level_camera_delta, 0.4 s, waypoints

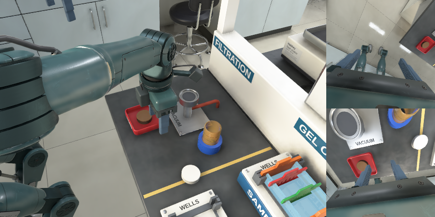R -15 480 413, 0 100 1, 39 1 -92, 55. L -280 316 669, 0 100 0, 67 0 -74, 110. Camera 554, 0 73 68, 100 1 0

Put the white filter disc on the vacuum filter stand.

R576518385499518500500 L500500500
